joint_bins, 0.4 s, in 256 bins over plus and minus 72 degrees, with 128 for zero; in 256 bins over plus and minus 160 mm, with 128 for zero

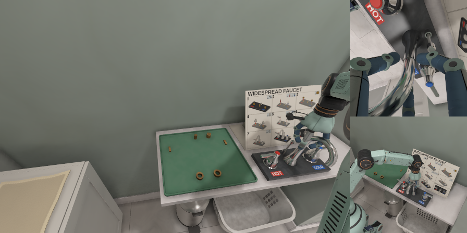R joints 46 26 78 3 73 14, 362 -387 142, -9 0 -100, 49 -87 -5, 33, tips 0 -24 146, 19 12 145, -24 13 146. Torso joints 235. Base. Camera 59 196 604, 77 -12 -63, -16 -99 0

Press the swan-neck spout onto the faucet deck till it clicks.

128 128 127 128 129 128 83 128 130 129 127 127 128 132 126 129 128 128 128 128
